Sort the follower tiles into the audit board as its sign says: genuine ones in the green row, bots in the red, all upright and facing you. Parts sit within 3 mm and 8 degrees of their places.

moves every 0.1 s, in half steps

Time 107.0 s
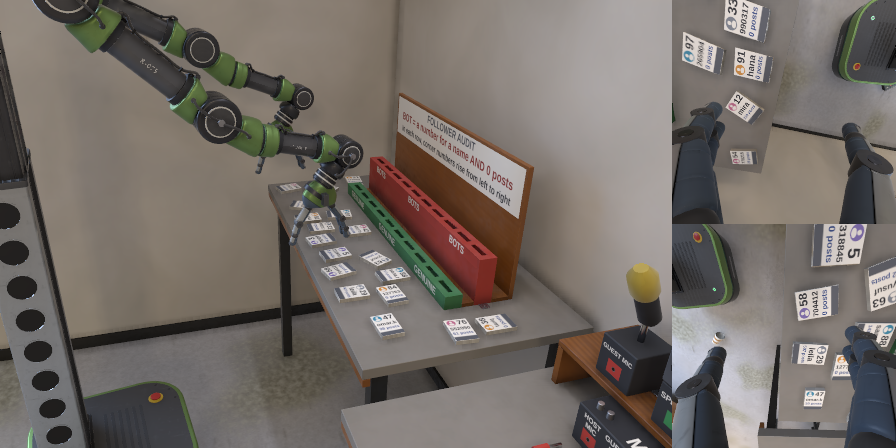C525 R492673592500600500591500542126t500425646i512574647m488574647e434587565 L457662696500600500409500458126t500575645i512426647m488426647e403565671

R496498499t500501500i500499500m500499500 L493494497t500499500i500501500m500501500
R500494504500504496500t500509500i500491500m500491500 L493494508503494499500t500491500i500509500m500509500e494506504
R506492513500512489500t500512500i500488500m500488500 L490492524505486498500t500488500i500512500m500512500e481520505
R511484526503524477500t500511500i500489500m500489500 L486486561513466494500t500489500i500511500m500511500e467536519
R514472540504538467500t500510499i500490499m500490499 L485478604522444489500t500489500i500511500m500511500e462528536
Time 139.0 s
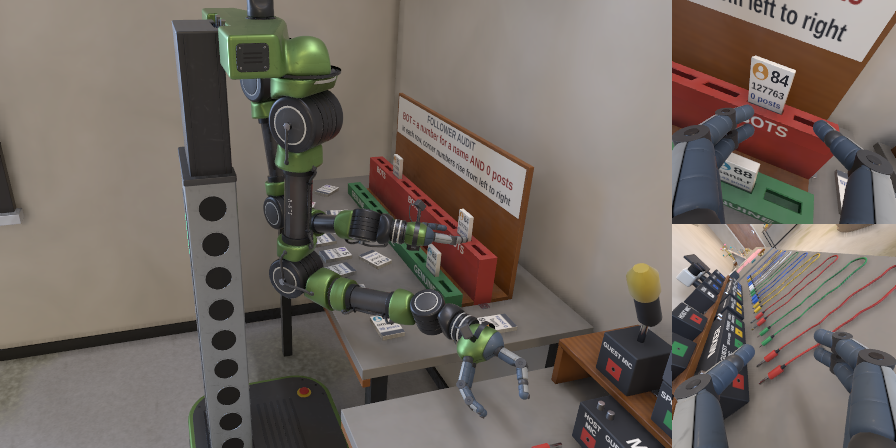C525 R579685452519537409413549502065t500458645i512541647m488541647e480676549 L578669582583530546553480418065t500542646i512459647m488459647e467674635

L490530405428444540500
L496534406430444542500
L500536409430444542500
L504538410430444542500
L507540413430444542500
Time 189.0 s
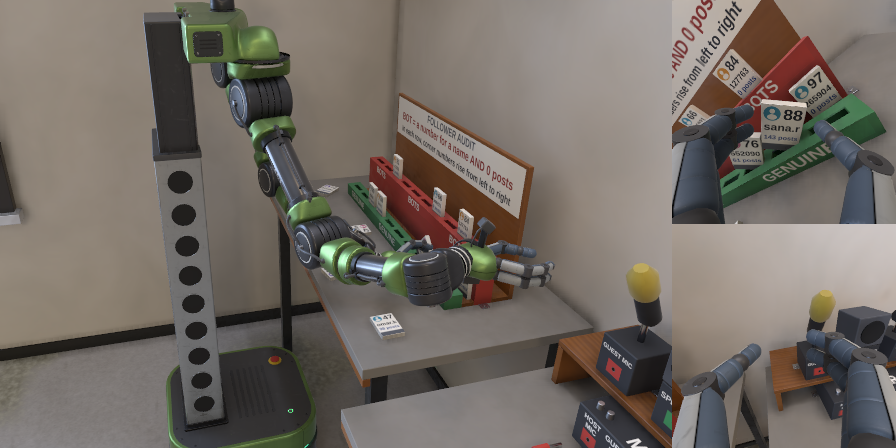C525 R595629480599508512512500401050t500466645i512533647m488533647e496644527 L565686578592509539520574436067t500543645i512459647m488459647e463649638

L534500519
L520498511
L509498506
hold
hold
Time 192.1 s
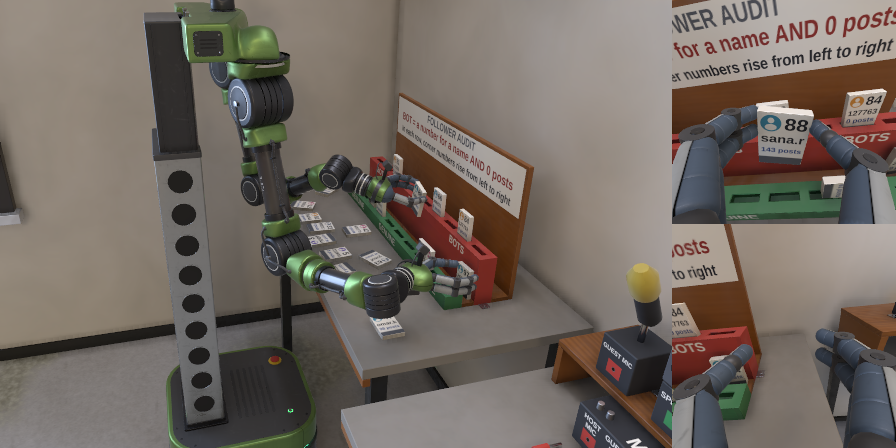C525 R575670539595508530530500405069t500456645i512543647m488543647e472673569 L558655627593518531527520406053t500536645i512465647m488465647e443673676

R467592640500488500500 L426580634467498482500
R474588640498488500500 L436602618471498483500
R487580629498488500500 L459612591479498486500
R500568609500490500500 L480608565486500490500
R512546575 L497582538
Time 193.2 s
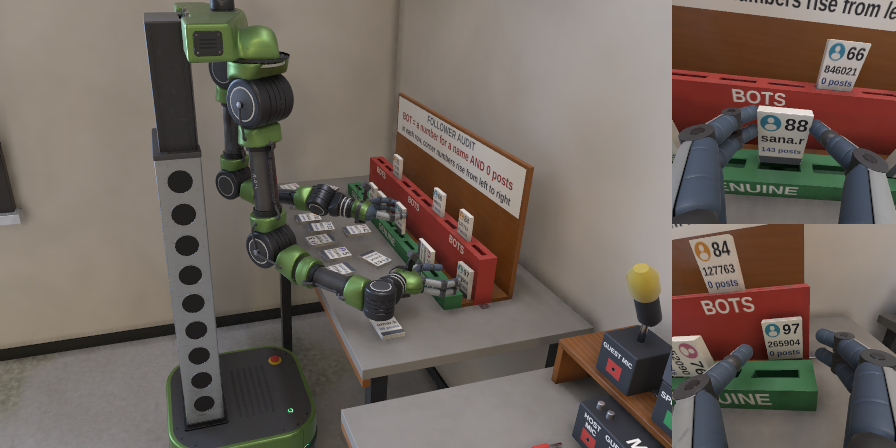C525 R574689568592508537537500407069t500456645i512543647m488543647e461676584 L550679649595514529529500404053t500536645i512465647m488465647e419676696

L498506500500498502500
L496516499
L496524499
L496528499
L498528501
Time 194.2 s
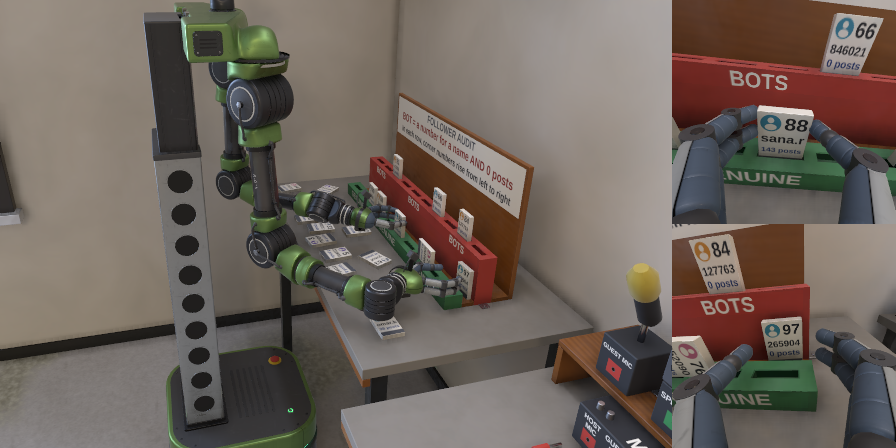C525 R574688568592508537537500407069t500456645i512543647m488543647e461676584 L550686649594515530530500405053t500536645i512465647m488465647e420676696

R523500514
R547504526500502500500
R558504531
R549504527
R535502517
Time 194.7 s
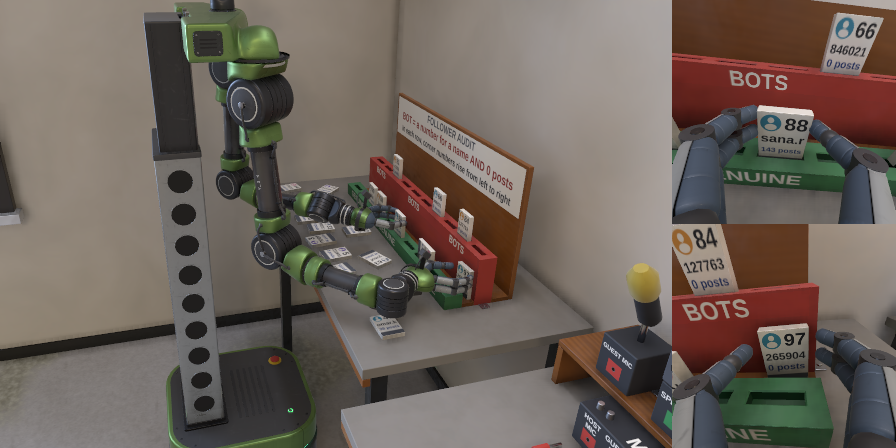C525 R583689573593508537537500407069t500456645i512543647m488543647e465676582 L550686649594515530530500405053t500536645i512465647m488465647e420676696

R520500511
hold
R503498503
hold
hold
hold
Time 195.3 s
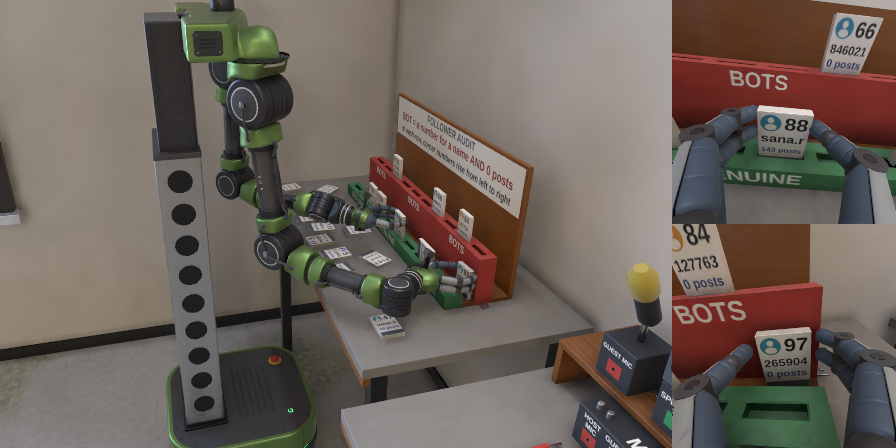C525 R585690573593509537537500407069t500456645i512543647m488543647e466675581 L550686649594515530530500405053t500536645i512465647m488465647e419676696

Rt500504500i500496500m500496500
R498500501t500505500i500495500m500495500
Rt500505500i500495500
Rt500505500i500495500m500495500
Rt500505500i500495500m500495500
Rt500501500i500499500m500499500
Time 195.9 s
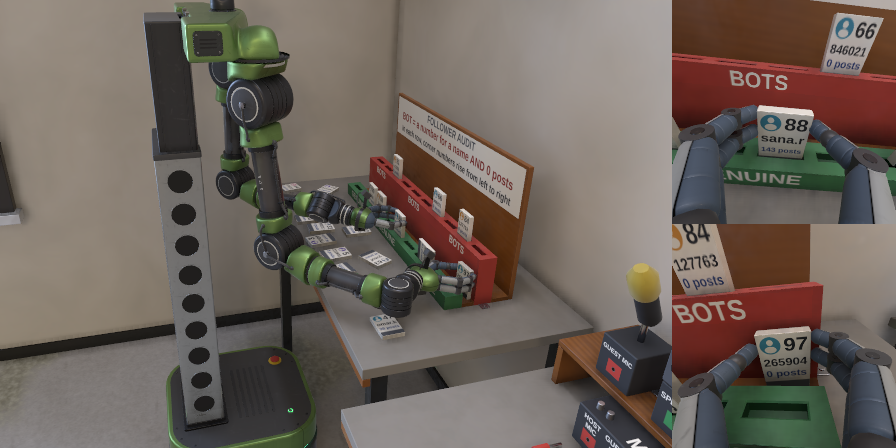C525 R585690573593509537537500407056t500463646i512536647m488536647e466675581 L550686649594515530530500405053t500536645i512465647m488465647e420676696

Rt500506499i500495499m500495499
Rt500513497i500490498m500490498
Rt500517496i500487498m500487498
R498496501t500515497i500489498m500489498
R494486501i500488498m500488498
R490472500t500512498i500489498m500489498
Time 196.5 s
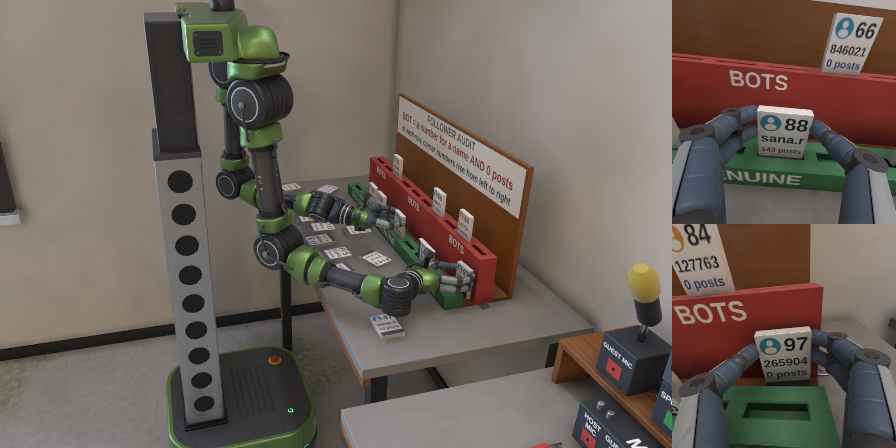C525 R585689573593509537537500407053t500465645i512535646m488535646e466675581 L550686649594515530530500405053t500536645i512465647m488465647e420676696

R484444496i500490499m500490499
R482416498t500511499
R480394499t500510499
R483382502498502500500i500491499m500491499
R486376505498506500500
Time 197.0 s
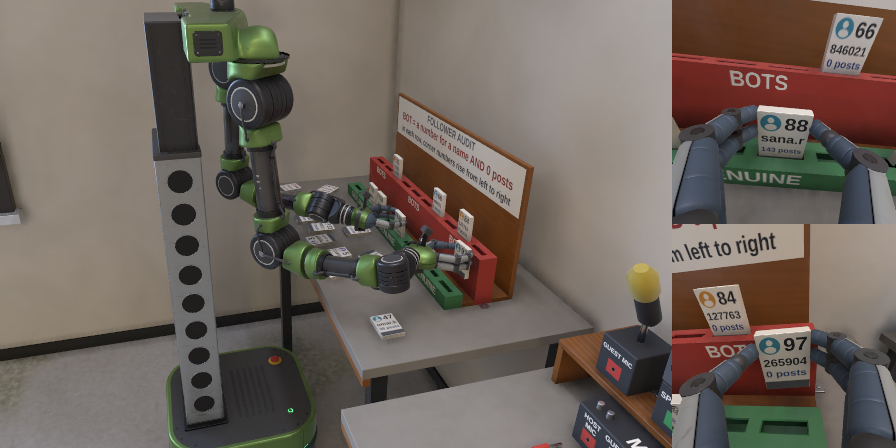C525 R582672573593509536536500407053t500464645i512535646m488535647e464676582 L550686649594515530530500405053t500536645i512465647m488465647e419676696

R495376511500510500500i500492499m500492499
R518390519500510498500t500510499
R543412527500510498500t500509499
R559450527m500493499
R562486526i500493499
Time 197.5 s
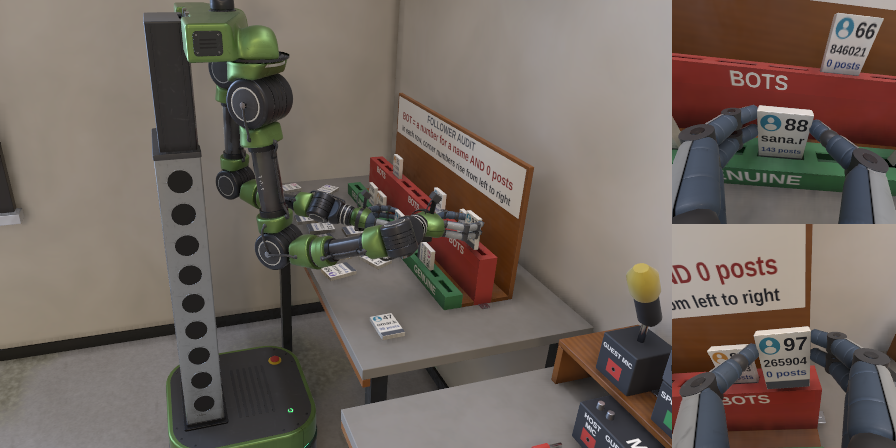C525 R588654577595509530530500405053t500464645i512535647m488535647e467675581 L550686649594515530530500405053t500536645i512465647m488465647e420676696

R547506518
R530512512
hold
hold
hold
hold
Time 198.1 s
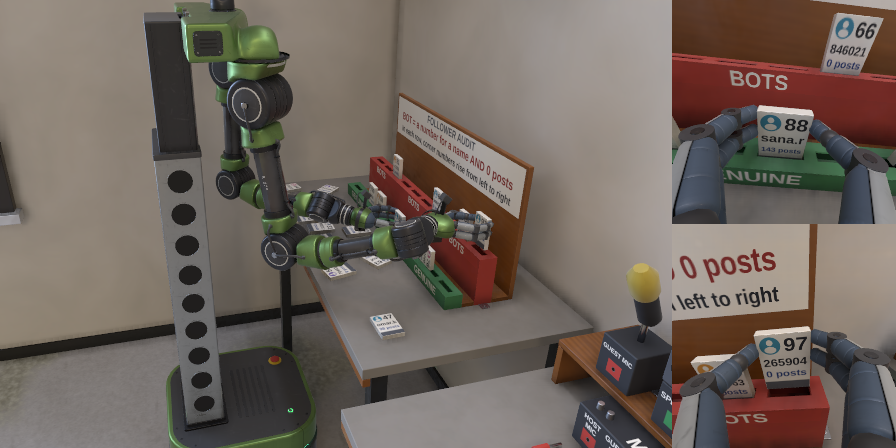C525 R594656579595509530530500405053t500464645i512535647m488535647e471675580 L550686649594515530530500405053t500536645i512465647m488465647e419676696

R498510501500502500500
R496520501498504500500
R496528501
R496530501
R498528501
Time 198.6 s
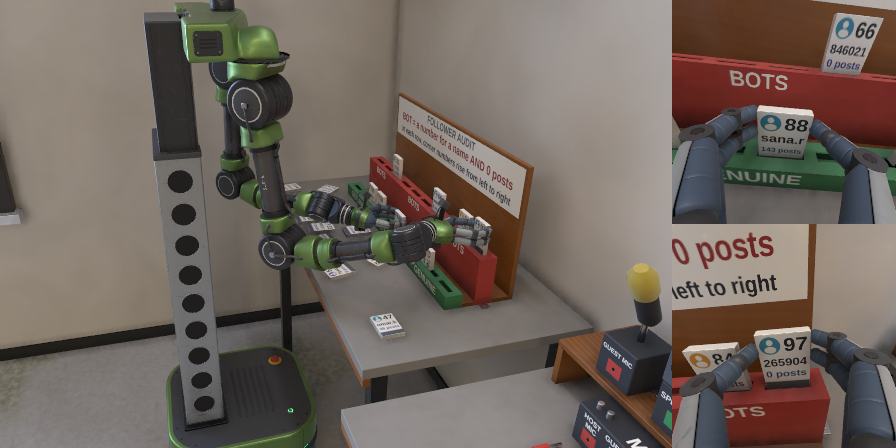C525 R593660578596509528528499404053t500464645i512535647m488535647e469675581 L550686649594515530530500405053t500536645i512465647m488465647e419676696

R498524501
hold
hold
hold
hold
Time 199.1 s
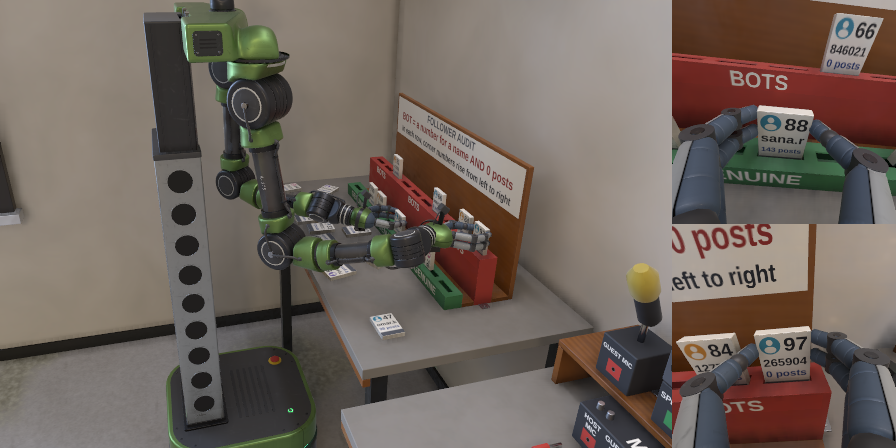C525 R593663578596509528528499404054t500464645i512535647m488535647e469675581 L550686649594515530530500405053t500536645i512465647m488465647e419676696

R498502501t500504500i500496500m500496500
Rt500499500i500499500m500499500
Rt500498500i500501500m500502500
R496500501t500497500i500503500m500503500
R483496496t500497500i500504500m500504500
R462494495t500496500i500505500m500504500
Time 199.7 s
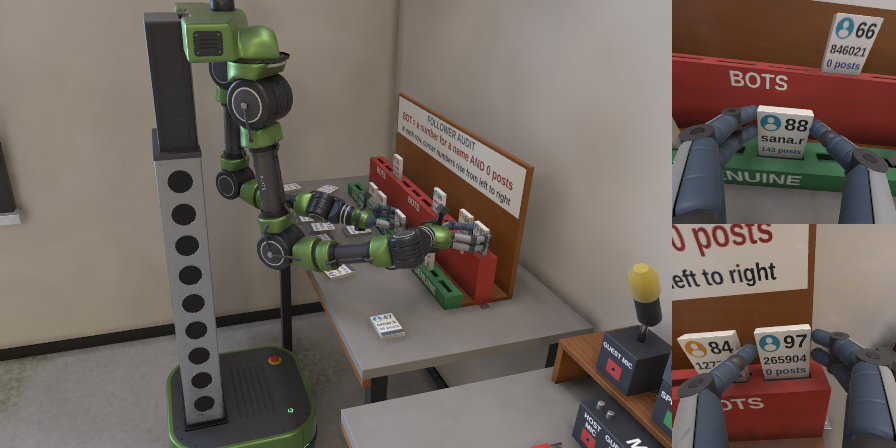C525 R592663578596509528528499404060t500461645i512538647m488538647e468675582 L550686649594515530530500405053t500536645i512465647m488465647e420676696

R425506510500500498500i500503500
R392524535503500497500
R377544571
R381554596503498495500 L498500501
R393556607
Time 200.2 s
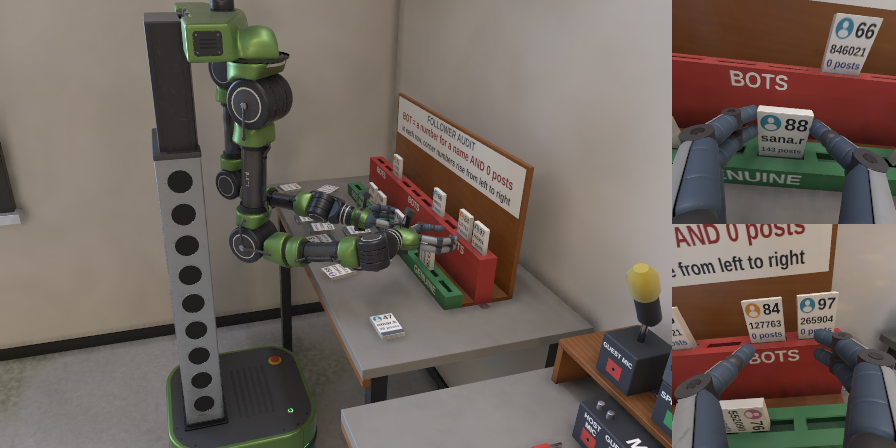C525 R572670589596507528528500404065t500458645i512540647m488540647e449676591 L550686649594515530530500405053t500536645i512465647m488465647e419676696

R409550601
R432536574
R455520547500500498500
R476510523
hold
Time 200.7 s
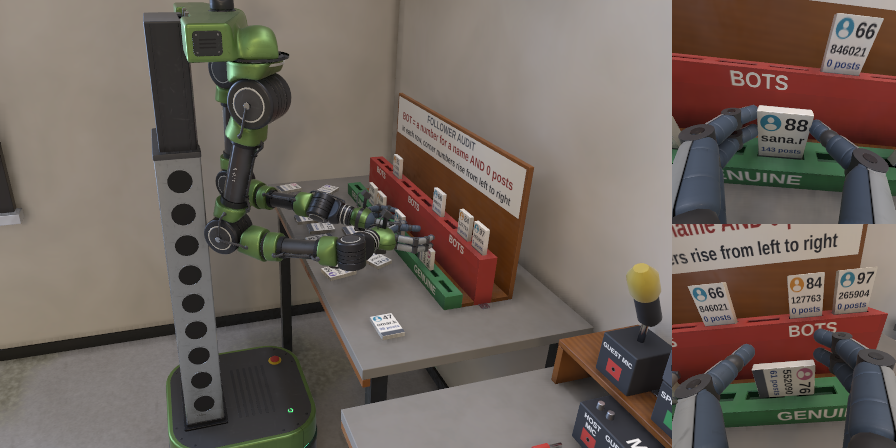C525 R561676601596505528529500404065t500458645i512540647m488540647e432672595 L550686649594515530530500405053t500536645i512465647m488465647e420676696

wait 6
R500500500
hold
hold
hold
Rt500492500i500508500m500509500
R502500500t500484500i500516500m500516500
R503500503
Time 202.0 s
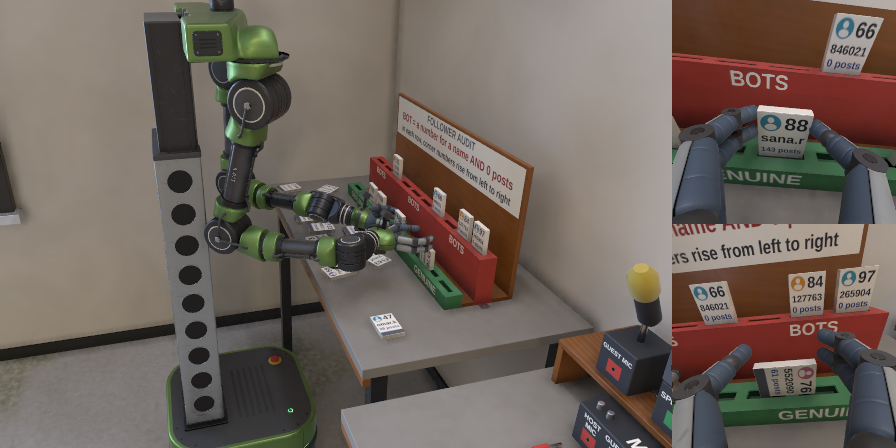C525 R561676601596505529529500404078t500452646i512547647m488547647e431672595 L550686649594515530530500405053t500536645i512465647m488465647e420676696

R505502503
R505504503500498500500
R505508503
R505512505
R505516505
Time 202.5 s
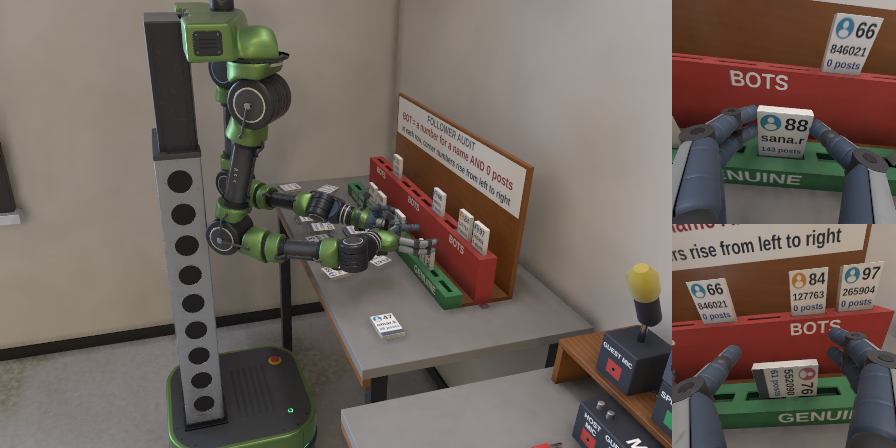C525 R563677602595505529529500404096t500443645i512556647m488556647e433672594 L550686649594515530530500405053t500536645i512465647m488465647e420676696

R505522505
R503530503
R503536503
R502542500
R500540500
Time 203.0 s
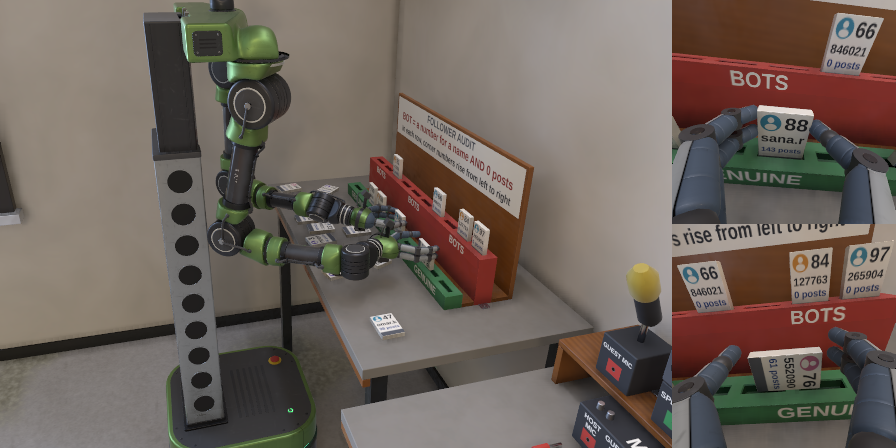C525 R564683602595505530530500404096t500443645i512556647m488556647e434673594 L550686649594515530530500405053t500536645i512465647m488465647e420676696

R498536500
R498526500
R498516500
hold
hold
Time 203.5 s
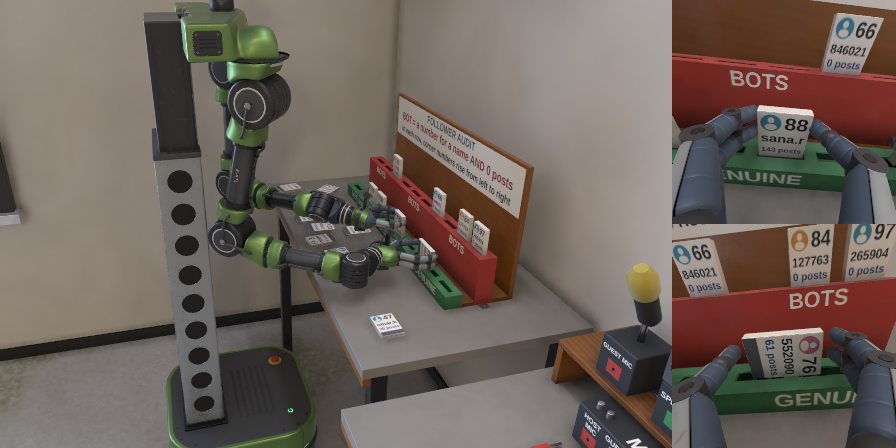C525 R564689602595505529529500404096t500443645i512556647m488556647e434673594 L550686649594515530530500405053t500536645i512465647m488465647e420676696

hold
hold
R500500502t500508500i500492500m500492500
R498502501t500503500i500498500m500498500
Rt500511501i500492501m500492501
R498500500t500505500i500496500m500496500
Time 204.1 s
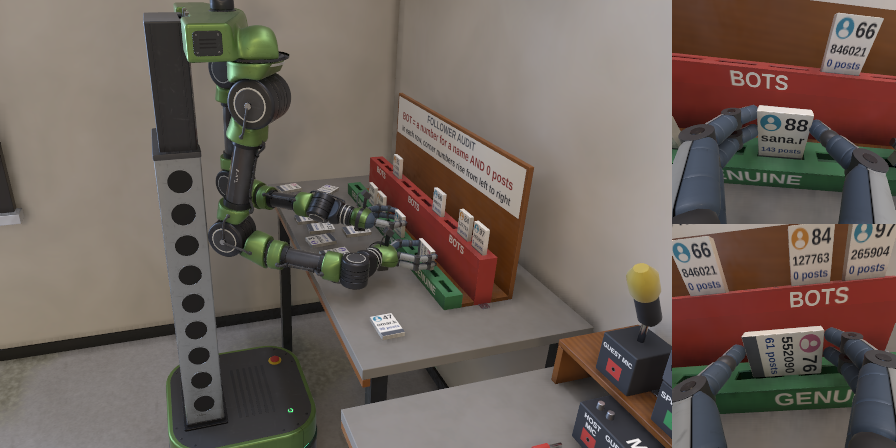C525 R564689602595505529530500404084t500450646i512551647m488551647e434673594 L550686649594515530530500405053t500536645i512465647m488465647e420676696

hold
Rt500500499i500500499m500500499
Rt500511500i500494500m500493500
Rt500520499i500487500m500487500
Rt500521498i500485500m500485500
R500496500t500519498i500484499m500484499
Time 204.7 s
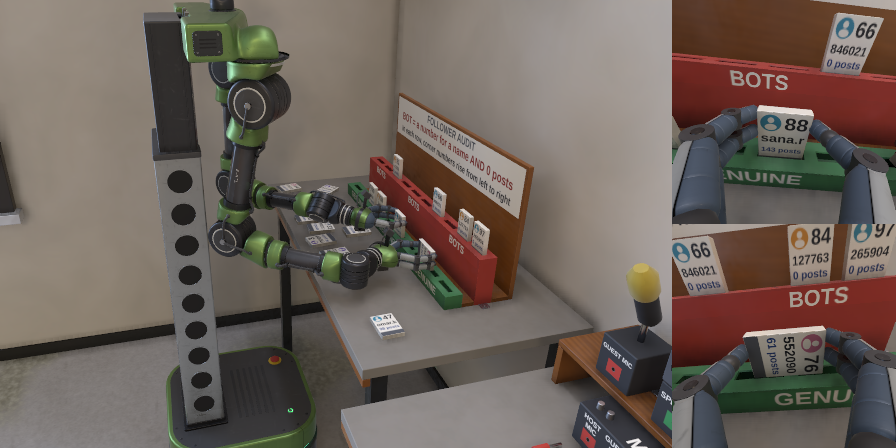C525 R564689602595505529529500404078t500454645i512549647m488549647e434673594 L550686649594515530530500405053t500536645i512465647m488465647e420676696

R498480500t500515499i500486500m500486500
R499462498497498497500t500512499i500488500m500488500
R494450490476492490500t500510499i500490500m500490500
R490448481451486480500t500509500i500491500m500491500
R488458472433480471500t500509500
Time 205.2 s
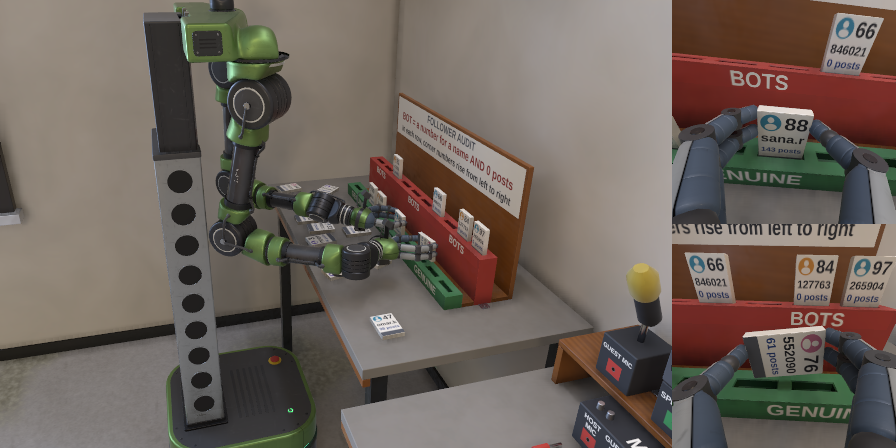C525 R563682600594504533533484407079t500453645i512549647m488549647e435673594 L550686649594515530530500405053t500536645i512465647m488465647e420676696

R486472466422474466500t500508500
R484486463416470463500i500492500m500492500
R485492461416466465500
R485496461416464467500
R485498461415460469500
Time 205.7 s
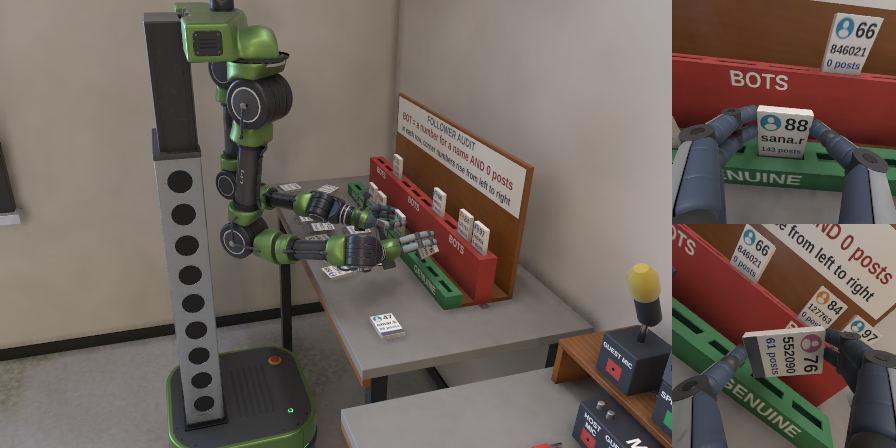C525 R560679594586505551539429441079t500453645i512549647m488549647e442675594 L550686649594515530530500405053t500536645i512465647m488465647e420676696

R485502461416458471500
R485502459416456473500
R485504461417454477500
R485504461416454481500
R485506461416452483500
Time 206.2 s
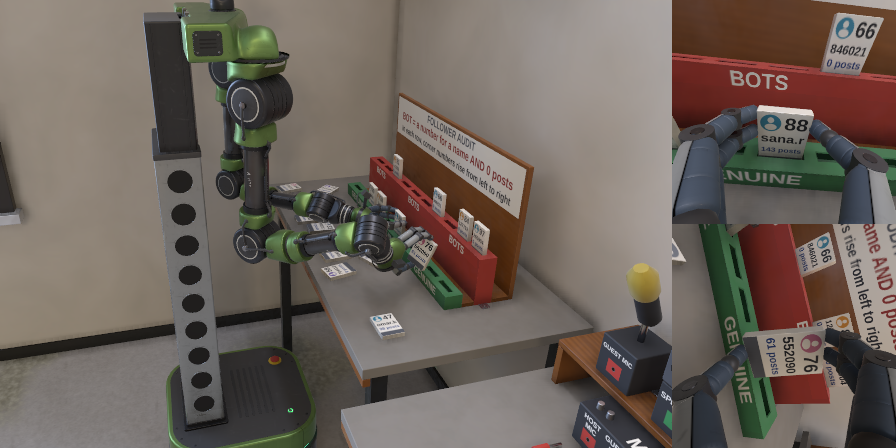C525 R557681586570526567533406502080t500453645i512549647m488549647e452676590 L550686649594515530530500405053t500536645i512465647m488465647e420676696

R485508461415450487500
R485510461415450493500
R485512461416450498500
R485514461415450504500
R483516461415452510500
